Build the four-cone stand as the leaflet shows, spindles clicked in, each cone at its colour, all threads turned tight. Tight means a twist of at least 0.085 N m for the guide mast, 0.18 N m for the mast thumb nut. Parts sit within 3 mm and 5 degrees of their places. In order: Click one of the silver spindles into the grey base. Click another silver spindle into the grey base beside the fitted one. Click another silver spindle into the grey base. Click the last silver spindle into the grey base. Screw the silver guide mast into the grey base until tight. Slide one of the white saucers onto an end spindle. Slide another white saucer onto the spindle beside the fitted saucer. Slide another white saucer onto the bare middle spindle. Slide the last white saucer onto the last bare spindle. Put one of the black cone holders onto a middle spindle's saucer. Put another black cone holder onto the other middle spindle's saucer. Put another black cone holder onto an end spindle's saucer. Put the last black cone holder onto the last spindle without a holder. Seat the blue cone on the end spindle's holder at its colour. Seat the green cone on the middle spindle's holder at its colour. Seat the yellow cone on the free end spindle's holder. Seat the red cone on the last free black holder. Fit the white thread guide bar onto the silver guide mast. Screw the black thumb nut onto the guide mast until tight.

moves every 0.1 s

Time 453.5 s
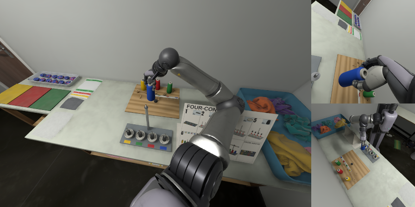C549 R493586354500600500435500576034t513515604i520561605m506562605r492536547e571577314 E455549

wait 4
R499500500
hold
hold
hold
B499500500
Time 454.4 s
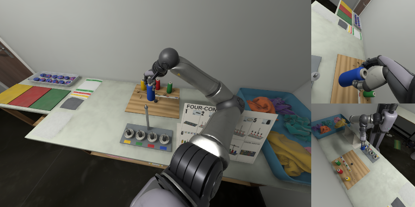C549 R493586354500600500435500576034t513515604i520561605m506562605r492536547e571577314 E455549

B492503500
B480507500
B466512500
B455516500
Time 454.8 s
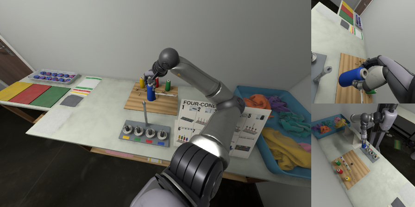C549 R494586353500600500435501576034t513515604i520561605m506562605r492536547e571577315 E455549

B448519500
B445519499
B447519499
B452517500
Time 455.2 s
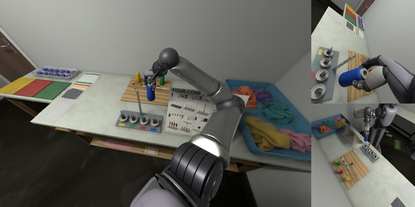C549 R493586354500600500435500576034t513515604i520561605m506562605r492536547e569577317 E455549

B461514500
B473509500
B488504500
hold
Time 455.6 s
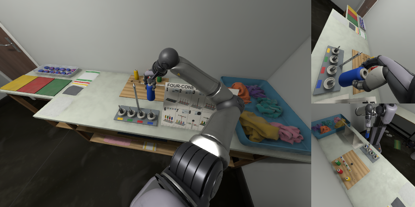C548 R493586355500600500435500576034t513515604i520561605m506562605r492536547e570577315 E455549

hold
hold
hold
hold
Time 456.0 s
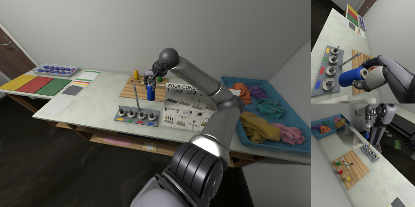C549 R493586354500600500435500576034t513515604i520561605m506562605r492536547e571577314 E455549

hold
hold
R499508500
R499517499
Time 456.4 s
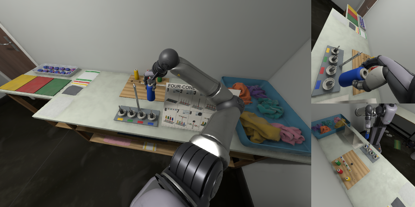C549 R494587354500600500435500576034t513515604i520561605m506562605r492536547e571577313 E455549

R499531499
R499541499e508517490
R499546499
R499546499
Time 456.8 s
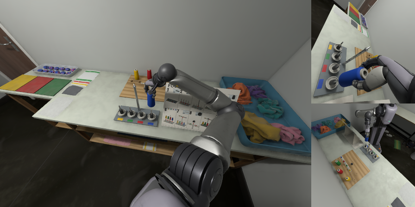C549 R493602354500600500435500576034t513515604i520561605m506562605r492536547e574583311 E455549

R499538499
R498529499
R499516500
hold
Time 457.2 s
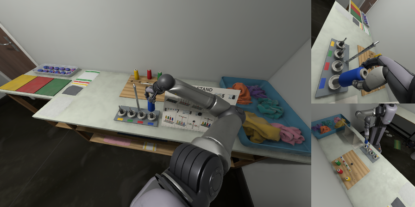C549 R493611354500600500435500576034t513515604i520561605m506562605r492536547e575586308 E455549

hold
R499499499
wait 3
R498502499
R498506500
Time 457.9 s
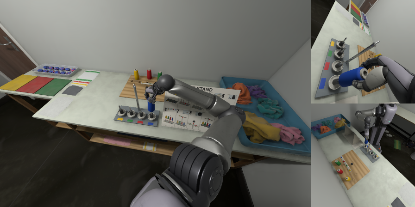C549 R493612354500600500435500576034t513515604i520561605m506562605r492536547e575586308 E455549

R498509500
R498512500
R499518499
R499524499t500512498m499495499
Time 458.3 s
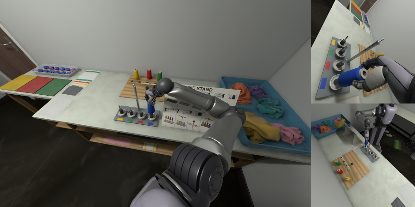C549 R493617354500600500435500576033t513515604i520561605m506561605r492536547e576587308 E455549

R499531499
R499536499
R500534499
R500529499
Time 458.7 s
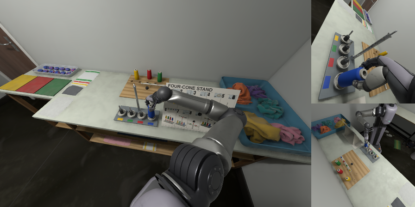C549 R493629354500600500435500576033t512516604i520561605m505561605r492536547e576588306 E455549

R500520499
R499513499
R499507499
Rt500509499i500495499m500496499
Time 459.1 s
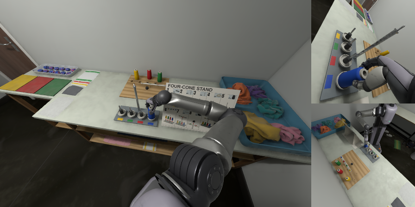C549 R492633354500600500435500576033t512516604i520561605m505561605r492536547e577588306 E455549

Rt500503500i500498500m500499500
Rt500499500i500501500m500501500
Rt500498500i500503500m500503500
Rt500497500i500504500m500504500
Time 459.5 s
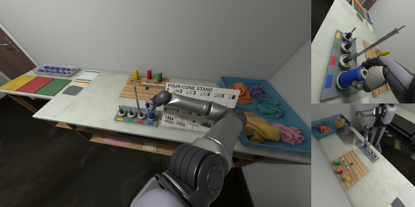C549 R493634354500600500435500576038t512513605i520563605m505563605r492536547e577588306 E455549

Rt500496500i500505500m500504500
Rt500495500i500506500m500506500r500499504
Rr500498505
Rt501498500r500498505
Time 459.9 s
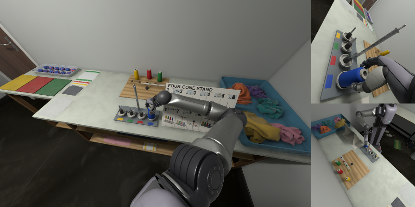C549 R493634354500600500435500576048t512508605i520569605m505569605r492534551e577588306 E455549

Rr500499504
Rr500500503
hold
hold
Rt500505500i500495500m501495500r500500501
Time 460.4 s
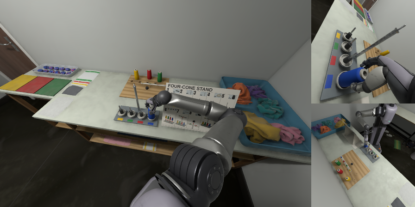C549 R493634354500600500435500576049t513508605i520569605m505570605r492534555e577588306 E455549

hold
Rt500505500i500495500m500495500
Rt500504500i500495500m500495500
Rt500504500i500495500m500495500
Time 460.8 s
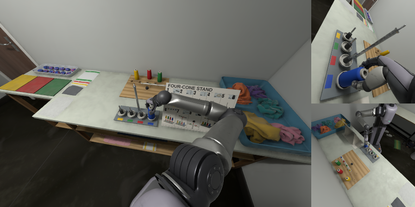C549 R493634354500600500435500576037t513514605i520563605m505563606r492534556e577588306 E455549

Rt500504500i500495500m500495500
Rt500501500i500499500m500499500
Rt500506499i499498500m500498499r500500499
Rt500510498i499497499m500496498r500500498
Rt501513498i499495499m500495498r500500497
